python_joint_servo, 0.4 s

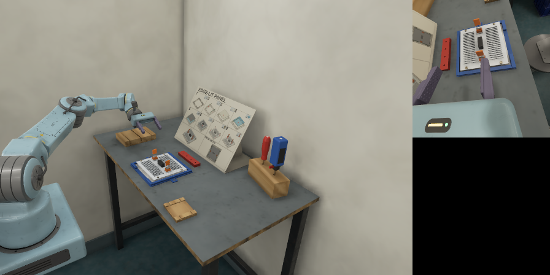R joints -61 84 -65 42 -125 -132 159, 569 319 937, 1 -91 -42, -100 -1 0, 72. Torso joints 530. Base. Camera 71 -796 1481, 55 72 -43, 81 -59 4
arm.servo_j([-1.067, 1.465, -1.137, 0.740, -2.179, -2.301, 2.769])
arm.gripper.move(0.072)
torso.move(0.530)
base.move(0.000, 0.000, 0.000)

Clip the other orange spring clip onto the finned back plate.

arm.servo_j([-1.000, 1.397, -1.065, 0.555, -2.009, -2.532, 2.958])
